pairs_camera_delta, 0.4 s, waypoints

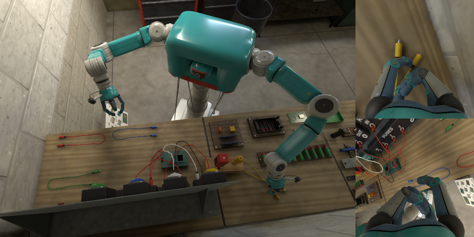R -280 -28 839, 22 84 50, -32 -42 85, 0, tips 0 22 80, 15 0 123, 0 -7 98, -15 0 123. L 489 363 909, 30 80 51, 41 38 -83, 0, tips 0 -22 80, 15 0 123, 0 7 98, -15 0 123. Base. Camera 1860, 1 -42 -91

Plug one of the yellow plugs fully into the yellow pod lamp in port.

R: position x=+0 y=+0 z=+0 thumb thumb_x=+0 thumb_y=+1 thumb_z=+5 index index_x=+0 index_y=+0 index_z=+0 middle middle_x=+0 middle_y=-10 middle_z=-11 ring ring_x=+0 ring_y=+0 ring_z=+0 | L: position x=+3 y=+14 z=+7 rotation rx=-0.2 ry=-1.4 rz=-2.3 thumb thumb_x=+0 thumb_y=-1 thumb_z=+5 index index_x=+0 index_y=+0 index_z=+0 middle middle_x=+0 middle_y=+9 middle_z=-12 ring ring_x=+0 ring_y=+0 ring_z=+0 | base forward=+0 left=+0 turn_left=+0.0
